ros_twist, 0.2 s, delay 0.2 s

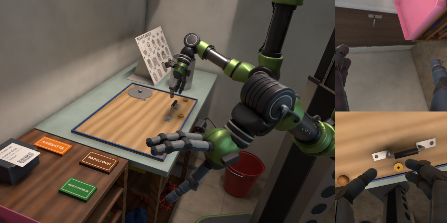R 360 -408 138, 7 -6 -100, -63 -78 0, 45, tips 0 -32 145, 12 30 147, -12 30 147. L 565 317 324, 92 19 -34, -33 -6 -94, 126, tips 0 75 145, 12 -74 147, -12 -74 147. Base. Camera 672 670 663, -22 -84 -49, -97 19 12

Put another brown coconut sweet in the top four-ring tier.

right_twist: {linear: {x: 0.061, y: 0.204, z: -0.073}, angular: {x: 0.01, y: 0.10, z: 0.67}}
right_gripper: {position: 0.045}
right_thumb: {thumb_x: 0.000, thumb_y: 0.000, thumb_z: 0.000}
right_index: {index_x: 0.000, index_y: 0.000, index_z: 0.000}
right_middle: {middle_x: 0.000, middle_y: 0.000, middle_z: 0.000}
left_twist: {linear: {x: 0.000, y: 0.002, z: -0.001}, angular: {x: 0.00, y: 0.00, z: 0.00}}
left_gripper: {position: 0.126}
left_thumb: {thumb_x: 0.000, thumb_y: 0.000, thumb_z: 0.000}
left_index: {index_x: 0.000, index_y: 0.000, index_z: 0.000}
left_middle: {middle_x: 0.000, middle_y: 0.000, middle_z: 0.000}
cmd_vel: {linear: {x: 0.000, y: 0.000}, angular: {z: 0.00}}
